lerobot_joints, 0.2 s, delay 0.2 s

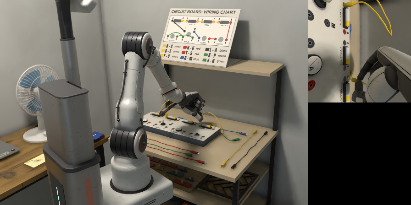R joints -28 14 124 -126 25 70, 649 192 826, 53 -47 -71, 66 75 0, 0, tips 25 52 155, 26 78 157, 10 64 90, -14 61 80, -31 59 73. Torso joints 380. Camera -537 -967 1519, 56 75 -34, 79 -61 -5
{"j1.pos": -28.2, "j2.pos": 13.6, "j3.pos": 124.0, "j4.pos": -125.9, "j5.pos": 25.0, "j6.pos": 69.6, "grip.pos": 0, "thumb_x.pos": 25.1, "thumb_y.pos": 51.9, "thumb_z.pos": 154.6, "index_x.pos": 26.0, "index_y.pos": 77.5, "index_z.pos": 157.2, "middle_x.pos": 9.6, "middle_y.pos": 63.6, "middle_z.pos": 89.6, "ring_x.pos": -14.4, "ring_y.pos": 61.2, "ring_z.pos": 80.1, "little_x.pos": -31.4, "little_y.pos": 59.3, "little_z.pos": 72.6, "t1.pos": 379.9}

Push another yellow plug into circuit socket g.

{"j1.pos": -27.5, "j2.pos": 15.0, "j3.pos": 124.2, "j4.pos": -130.4, "j5.pos": 25.4, "j6.pos": 73.7, "grip.pos": 0, "thumb_x.pos": 26.2, "thumb_y.pos": 57.5, "thumb_z.pos": 151.9, "index_x.pos": 26.7, "index_y.pos": 72.8, "index_z.pos": 154.8, "middle_x.pos": 9.6, "middle_y.pos": 63.6, "middle_z.pos": 89.9, "ring_x.pos": -14.6, "ring_y.pos": 61.4, "ring_z.pos": 79.8, "little_x.pos": -30.7, "little_y.pos": 59.3, "little_z.pos": 73.0, "t1.pos": 379.9}
